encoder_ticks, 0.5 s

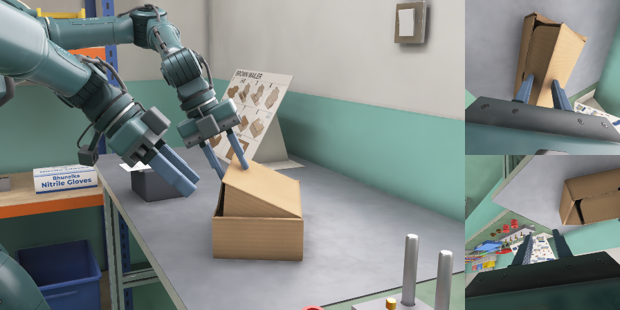R joints 96 39 -110 129 38 -79 101, 467 -123 159, 71 0 -71, 1 100 1, 40. L joints 97 29 -109 103 66 -67 -11, 526 91 125, 44 -2 -90, 90 -3 44, 37. Torso joints 341. Base. Camera 555 -816 358, -3 97 -22, 100 3 -1
3142,2497,801,3520,2477,1145,3202,40,3151,2381,813,3218,2801,1286,1926,37,341,0,0,2048

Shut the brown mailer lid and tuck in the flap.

3140,2495,800,3519,2474,1144,3203,40,3136,2383,786,3248,2740,1305,1987,53,342,0,0,2048
